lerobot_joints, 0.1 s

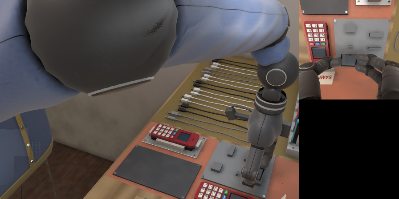R joints 118 3 -110 92 -70 27 97, 724 170 27, 0 1 -100, 13 99 0, 34, tips 0 -29 158, 15 27 160, -15 28 160. Torso joints 483. Camera 709 -463 573, -31 80 -52, 93 37 1
{"j1.pos": 117.9, "j2.pos": 3.1, "j3.pos": -110.2, "j4.pos": 92.4, "j5.pos": -69.9, "j6.pos": 27.0, "j7.pos": 96.8, "grip.pos": 23, "thumb_x.pos": 0.0, "thumb_y.pos": -29.4, "thumb_z.pos": 158.3, "index_x.pos": 15.2, "index_y.pos": 27.4, "index_z.pos": 159.9, "middle_x.pos": -15.2, "middle_y.pos": 27.5, "middle_z.pos": 159.8, "t1.pos": 483.1}

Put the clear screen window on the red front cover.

{"j1.pos": 118.7, "j2.pos": 2.8, "j3.pos": -108.3, "j4.pos": 95.9, "j5.pos": -69.8, "j6.pos": 26.4, "j7.pos": 100.3, "grip.pos": 21, "thumb_x.pos": 0.0, "thumb_y.pos": -27.7, "thumb_z.pos": 157.9, "index_x.pos": 15.2, "index_y.pos": 26.7, "index_z.pos": 159.1, "middle_x.pos": -15.2, "middle_y.pos": 25.8, "middle_z.pos": 159.2, "t1.pos": 484.1}
